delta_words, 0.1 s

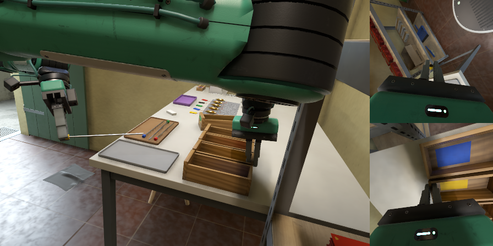R 213 310 561, 11 99 -4, -94 12 32, 8. L -272 256 518, 35 75 -56, -23 65 73, 11. Camera 358, 3 36 93, 100 -9 0

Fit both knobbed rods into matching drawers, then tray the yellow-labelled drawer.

R down 1 tipaway 0 close 7 L right 0 close 10
